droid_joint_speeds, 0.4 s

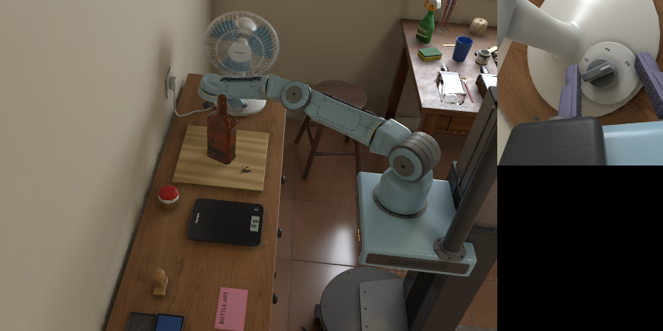R joints 38 86 47 30 -135 107 99, 630 -475 867, -35 -71 -61, -71 63 -32, 52. Torso joints 542. Camera 461 1196 2061, 4 -73 -68, -99 -10 5

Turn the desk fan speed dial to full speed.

[-0.04, 0.03, 0.00, -0.10, 0.01, -0.01, -0.05, 0.28, 0.000]
